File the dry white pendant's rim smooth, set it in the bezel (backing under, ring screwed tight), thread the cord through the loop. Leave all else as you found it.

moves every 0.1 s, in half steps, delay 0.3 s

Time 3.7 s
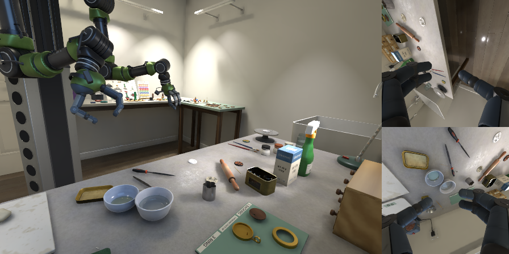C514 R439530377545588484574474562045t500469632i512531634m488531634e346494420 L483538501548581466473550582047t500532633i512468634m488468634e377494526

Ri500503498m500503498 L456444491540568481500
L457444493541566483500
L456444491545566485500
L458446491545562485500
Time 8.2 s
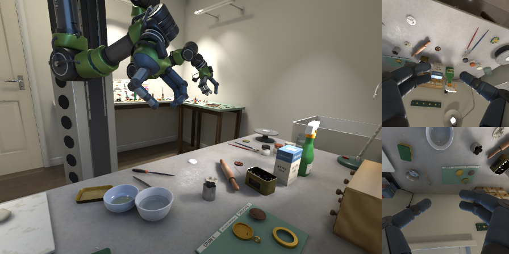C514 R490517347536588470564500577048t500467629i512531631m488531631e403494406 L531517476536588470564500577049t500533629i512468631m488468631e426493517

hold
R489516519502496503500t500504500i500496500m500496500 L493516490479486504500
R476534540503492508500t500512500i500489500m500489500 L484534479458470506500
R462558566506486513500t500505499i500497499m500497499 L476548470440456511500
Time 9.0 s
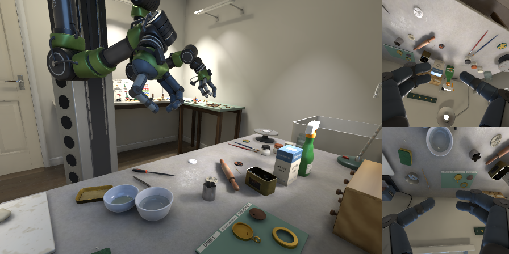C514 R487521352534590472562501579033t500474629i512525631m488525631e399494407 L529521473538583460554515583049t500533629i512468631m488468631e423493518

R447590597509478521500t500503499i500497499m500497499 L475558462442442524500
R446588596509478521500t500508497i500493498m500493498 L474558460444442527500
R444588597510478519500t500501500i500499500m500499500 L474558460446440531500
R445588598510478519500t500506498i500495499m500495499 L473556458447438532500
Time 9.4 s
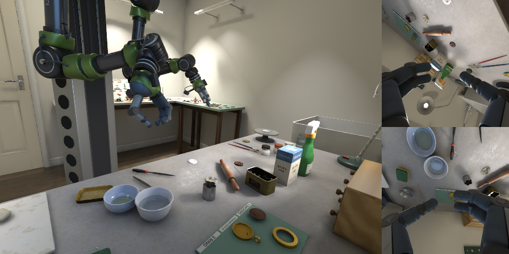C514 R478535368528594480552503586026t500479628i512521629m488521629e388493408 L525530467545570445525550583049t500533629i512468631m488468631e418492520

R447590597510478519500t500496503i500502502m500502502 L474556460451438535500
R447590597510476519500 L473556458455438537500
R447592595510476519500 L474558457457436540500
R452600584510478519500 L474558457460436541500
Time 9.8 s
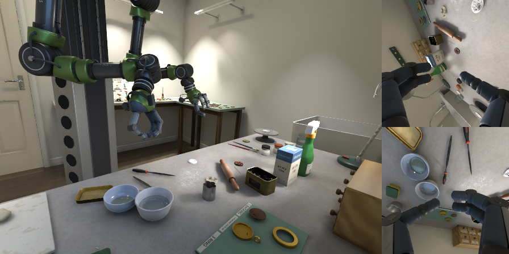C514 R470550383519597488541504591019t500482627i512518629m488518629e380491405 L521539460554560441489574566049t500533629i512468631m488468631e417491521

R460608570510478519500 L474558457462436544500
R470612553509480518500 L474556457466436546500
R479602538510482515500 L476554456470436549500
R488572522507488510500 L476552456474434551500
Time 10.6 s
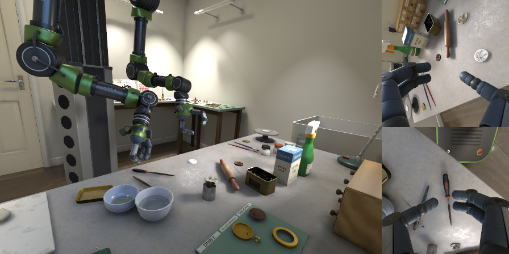C514 R457581406501600499518501598024t500479629i512520631m488520631e385492399 L513557446563566459427569500049t500533629i512468631m488468631e424493521

L487552473491436556500
L490550478494434557500
L493550483499434556500
L496550486502436558500
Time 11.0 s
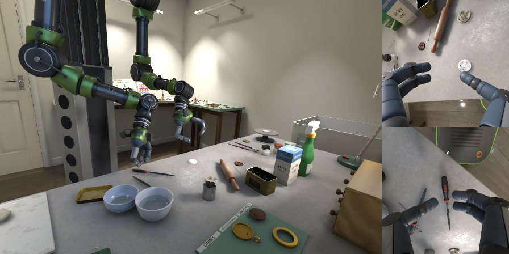C514 R457583406500600500517500599024t500479629i512520631m488520631e385492399 L510566440553580474417544466049t500533629i512468631m488468631e432494516

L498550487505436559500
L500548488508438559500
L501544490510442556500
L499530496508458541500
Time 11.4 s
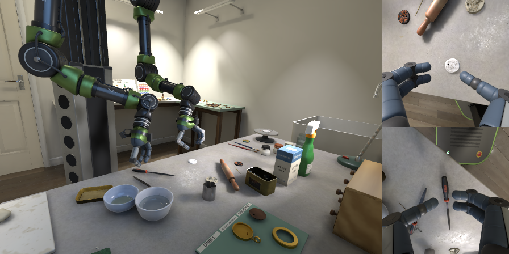C514 R457583406500600500517500599024t500479629i512520631m488520631e385492399 L509575437532594488425518436049t500533629i512468631m488468631e441494508

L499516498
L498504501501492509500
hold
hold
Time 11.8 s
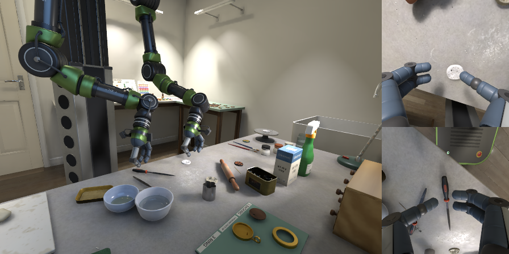C514 R457583406500600500517500599024t500479629i512520631m488520631e385492399 L508583435504600499447501415049t500533629i512468631m488468631e452492499

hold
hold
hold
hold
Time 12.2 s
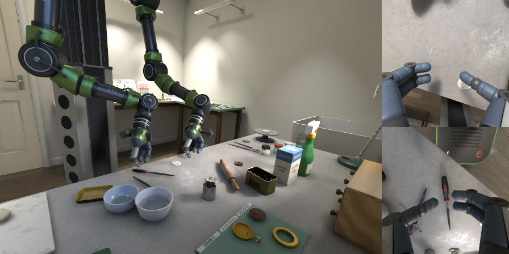C514 R457583406500600500517500599024t500479629i512520631m488520631e385492399 L508584436500600500450500413049t500533629i512468631m488468631e454492498

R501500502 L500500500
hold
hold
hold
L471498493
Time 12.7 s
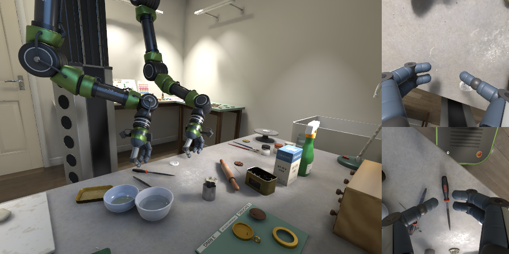C514 R457583406500600500517500599024t500479629i512520631m488520631e385492399 L508584435500600500450500413049t500533629i512468631m488468631e454492498

L442498485500502500500
L416498478
L408498477500504500500
L411498477
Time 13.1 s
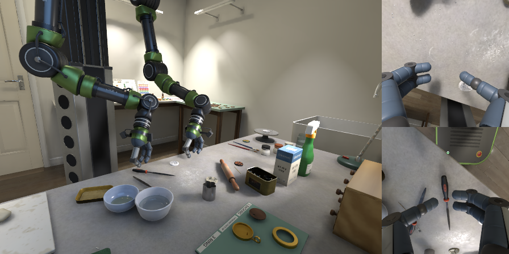C514 R458583406500600500517500599024t500479629i512520631m488520631e386492399 L507584435500600500450500413049t500533629i512468631m488468631e454492498

L419500479
L445500486500502500500
hold
L489500498
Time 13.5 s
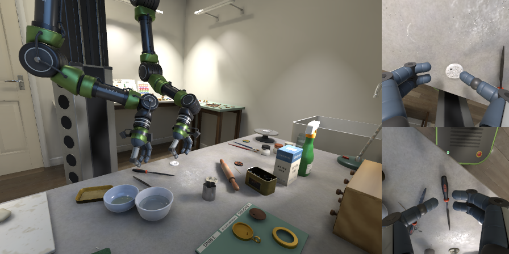C514 R457583406500600500517500599024t500479629i512520631m488520631e386492399 L493583431500600500448500414049t500533629i512468631m488468631e447493502

hold
hold
L498498501
hold
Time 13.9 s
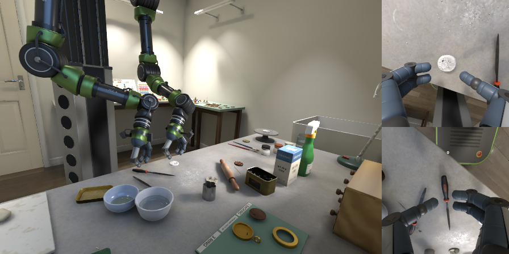C514 R457583406500600500517500599024t500479629i512520631m488520631e386492399 L488584429500600500448501415049t500533629i512468631m488468631e444494504

hold
L498502501
L498506501
L499510498
L499512498
L499514498
L499514498
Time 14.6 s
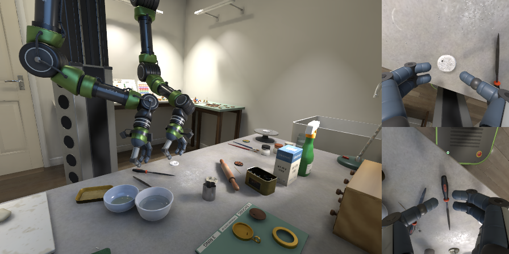C514 R457583406500600500517500599024t500479629i512520631m488520631e386492399 L487584429500600500448500415049t500533629i512468631m488468631e444494504

L500514500
L500514500
L500514500
L498514501
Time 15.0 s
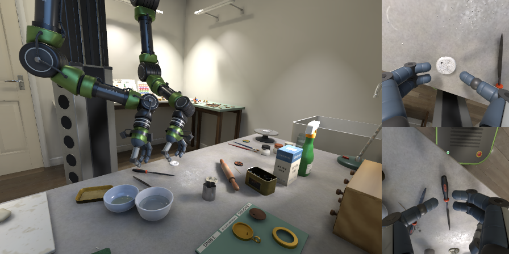C514 R457583406500600500517500599024t500479629i512520631m488520631e386492399 L487587429500600500448500415049t500533629i512468631m488468631e445494502

L498512501
L498514501
L498514501
L498514501
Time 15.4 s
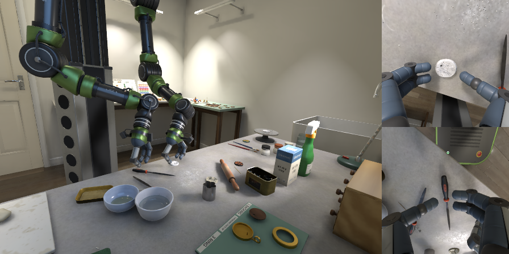C514 R457583406500600500517500599024t500479629i512520631m488520631e386492399 L488589429500600500448500415049t500533629i512468631m488468631e446493501

L498514501
L498514501
L498512501
L499498503t500500501
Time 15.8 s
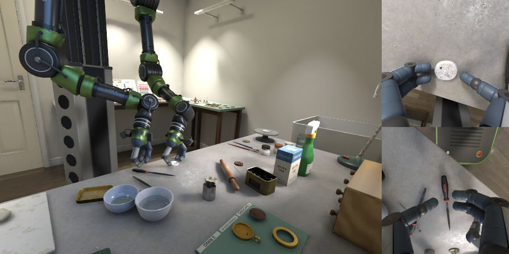C514 R457583406500600500517500599024t500479629i512520631m488520631e386492399 L488591429500600500448500415049t500533629i512468631m488468631e447493500

hold
hold
Lt500500501
Lt500500501
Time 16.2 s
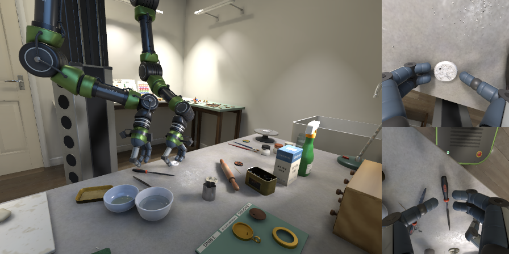C514 R457583406500600500517500599024t500479629i512520631m488520631e386492399 L488592429500600500448500415048t500533629i512468631m488468631e447493500

hold
L498500501
hold
L498502501500500500500t500495500i500505500m500505500
hold
L498500501t500495500i500505500m500505500
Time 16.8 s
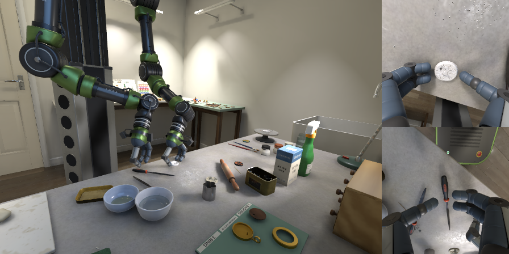C514 R457583406500600500517500599024t500479629i512520631m488520631e386492399 L488591429500600500448500415049t500533630i512468631m488468631e447493500

Lt500495500i500505500m500505500
Lt500495500i500505500m500505500
Lt500495500i500505500m500505500
Lt500497500i500505500m500505500
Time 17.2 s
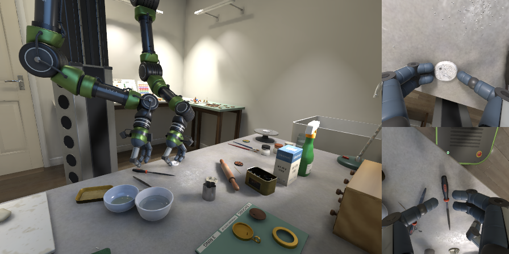C514 R457583406500600500517500599024t500479629i512520631m488520631e386492399 L488592429500600500448500415039t500528630i512473631m488473631e447493500

Lt500498499i500501499m500502499
Lt500496498i500502499
hold
Lt500496499i500504499m500503499
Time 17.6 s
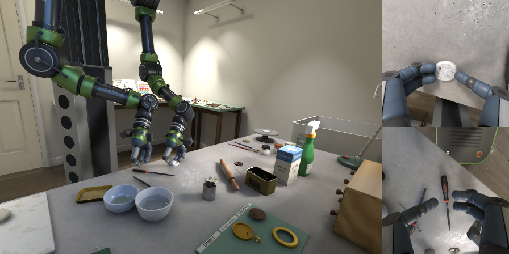C514 R457583406500600500517500599024t500479629i512520631m488520631e386492399 L488591429500600500448500415031t500525630i512477631m488477631e447493500

Lt500496499m500504499
hold
Lt500495498i500505498m500505498
hold
Lt500494498i500506498
hold
Lt500493497i500507497m500506497
R498500501
R498510501 Lt500492496i500508497m500507497
R498524501
R498534501 Lt500491496m500508497
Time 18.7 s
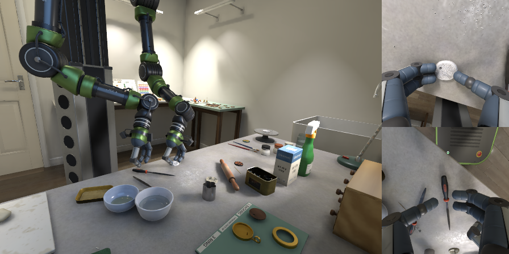C514 R457583406500600500517500599024t500479629i512520631m488520631e386492399 L488591429500600500448500415029t500523628i512477631m488477630e447493500

R498538501
R501534502 Lt500490495i500509496m500509496
R498528501
Lt500489495i500510496m500510496
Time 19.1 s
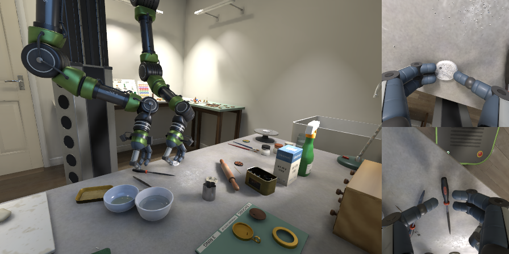C514 R457587406500600500517500599024t500479629i512520631m488520631e387492399 L488591429500600500448500415029t500523628i512477631m488477630e447493500

R498508501
hold
hold
hold
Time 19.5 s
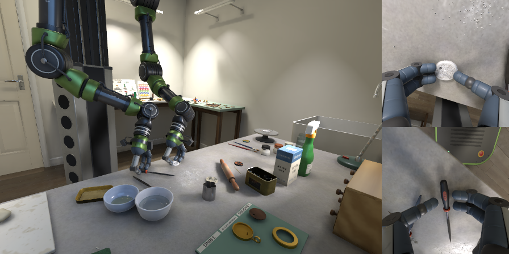C514 R457591406500600500517500599024t500479629i512520631m488520631e389493400 L488591429500600500448500415029t500523628i512477631m488477630e447493500

hold
R498500501
R498502501
hold
R498504501t500503500i500497500m500497500
Rt500505500i500495500m500495500
R498502501i500495500m500495500
Rt500504501i500495500m500495500
Rt500504501i500495500m500495500
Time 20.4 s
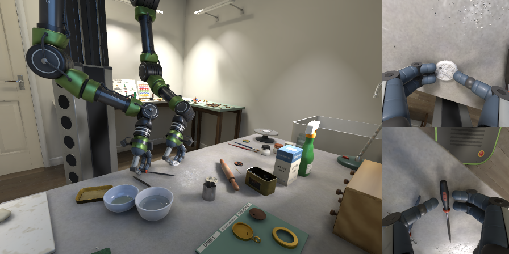C514 R457592406500600500517500599023t500479629i512519631m488519631e389493400 L488591429500600500448500415029t500523628i512477631m488477630e447493500

Rt500504501i500495500m500495500
Rt500504501i500495500m500495500
Rt500501499i500499499m500499499
Rt500505496i500495497m500496497
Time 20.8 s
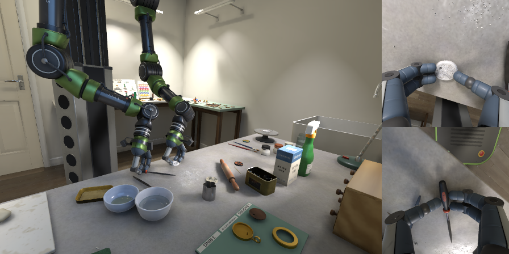C514 R457592406500600500517500599011t500485629i512513631m488513631e390493400 L488591429500600500448500415029t500523628i512477631m488477630e447493500

Rt500510493i500492495m500493495
Rt500511493i500491495m500492495
Rm500492496
Ri500491495
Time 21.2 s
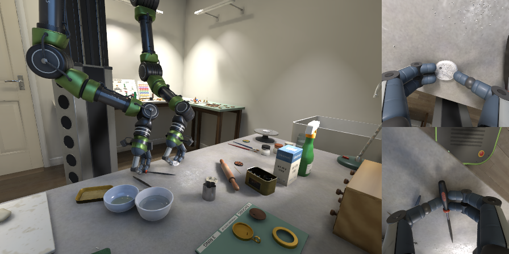C514 R457592406500600500517500599008t500486629i512512631m488511631e390493400 L488591429500600500448500415029t500523628i512477631m488477630e447493500

Rt500509495
hold
hold
R498468501503500491500 L501468502499502498500
R497436499507502481500 L502436503499508496500
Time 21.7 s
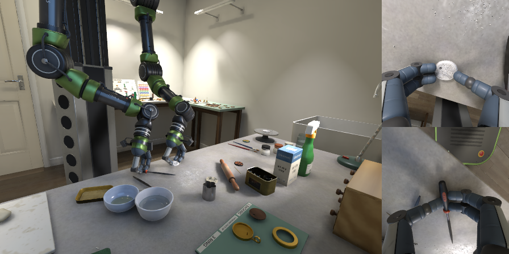C514 R457592407500600500517500599006t500488627i512512630m488511630e390493400 L488591429500600500448500415029t500523628i512477631m488477630e447493500

R499406498514510470500 L504414502500526481500
R502396496522524464500 L502412503500546467500
R505406497529542464500 L503420505500562457500
R508424497536556467500 L509424506500568452500
R509438499541566471500 L518430510499570451500
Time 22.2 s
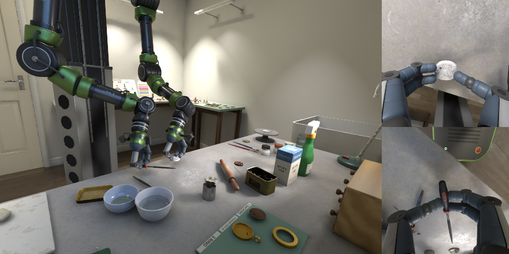C514 R458585406508600503518495598006t500488627i512512630m488511630e382491398 L488584429503600499444501417029t500523628i512477631m488477630e444494503

R510446501545570473500 L528434513499570451500
R511448505546570475500 L537440516499570451500
R510452512547570476500 L544444519499570451500
R513456523551568479500 L548448521499572451500
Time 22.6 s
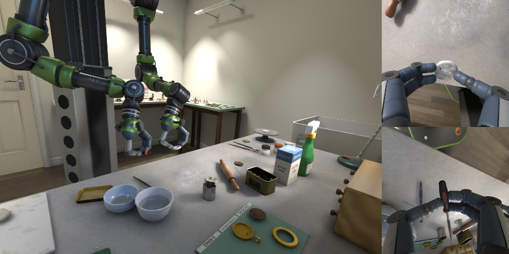C514 R459571406529594516540473587006t500488627i512512630m488511630e369487399 L490572430527596494421518441029t500523628i512477631m488477630e438494510

R514462536554566481500 L552450521500572450500
R519470550559562488500 L552450521500572450500
R522476559562560493500 L554450520500570450500
R530482557563560497500 L554450520499570451500
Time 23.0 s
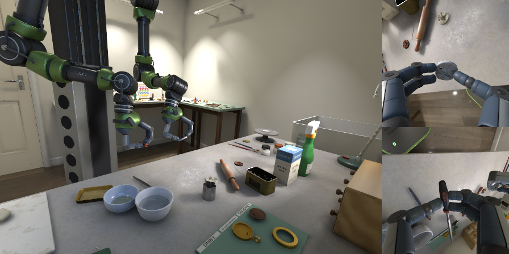C514 R462563408549584523564447556006t500488627i512512630m488511630e362484406 L497562432546586478412541474029t500523628i512477631m488477630e434494516

R534486547560562501500 L555450521499570451500
R540490529558564505500 L556450520499572451500
R548492511557566506500t500508496i500490494 L556450520500572450500
R554494495554568505500 L556450520499572448500
